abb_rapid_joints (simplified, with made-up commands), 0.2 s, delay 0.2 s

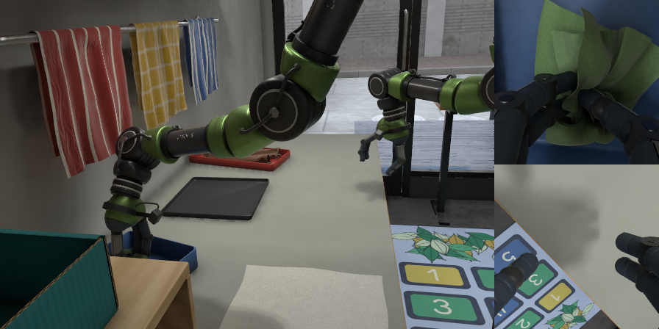R joints 18 -17 109 -6 -109 -19, 359 -302 80, 37 0 -93, 93 1 37, 65, tips 0 -42 145, 12 41 147, -12 41 147. L joints 15 20 59 -39 -81 -84, 543 416 44, 1 -2 -100, -25 97 -2, 0, tips 0 8 146, 12 -8 148, -12 -7 147. Torso joints 748. Base. Camera -180 815 515, 65 -68 -33, -74 -67 -6
T_ROB_R: MoveAbsJ [17.6,-16.7,108.6,-5.7,-109.0,-19.0], v10, fine, tool0;
T_ROB_R: g_MoveTo 65.4;
T_ROB_R: Set_thumb [0.0,-41.9,145.4];
T_ROB_R: Set_index [11.5,40.6,146.5];
T_ROB_R: Set_middle [-11.5,40.6,146.6];
T_ROB_L: MoveAbsJ [15.3,20.3,58.7,-39.4,-80.6,-83.8], v10, fine, tool0;
T_ROB_L: g_MoveTo 0.0;
T_ROB_L: Set_thumb [0.0,8.1,145.9];
T_ROB_L: Set_index [11.5,-7.5,147.8];
T_ROB_L: Set_middle [-11.5,-7.1,147.4];
Set_torso [748.3];
Set_base [0.0,0.0,0.0];

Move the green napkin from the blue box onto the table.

T_ROB_R: g_MoveTo 65.7;
T_ROB_R: Set_thumb [0.0,-41.7,145.4];
T_ROB_R: Set_index [11.5,40.7,146.5];
T_ROB_R: Set_middle [-11.5,40.9,146.6];
T_ROB_L: MoveAbsJ [15.4,20.0,60.1,-39.3,-81.5,-84.6], v30, fine, tool0;
T_ROB_L: Set_thumb [0.0,-4.4,140.3];
T_ROB_L: Set_index [11.5,3.6,143.1];
T_ROB_L: Set_middle [-11.5,2.8,143.2];
Set_base [0.0,-0.1,0.0];
